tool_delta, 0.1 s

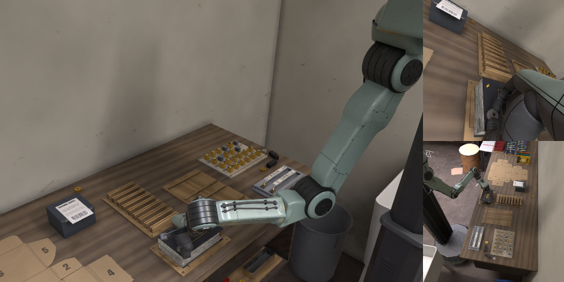R -60 848 857, -1 100 0, -32 -1 95, 5, tips 21 38 128, 24 71 130, 8 54 76, -13 52 68. Base. Camera 899, 2 48 88, 100 -3 0

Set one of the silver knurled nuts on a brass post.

R500499499500499531495t502508497i501493496m500499500r500500500 B500500500
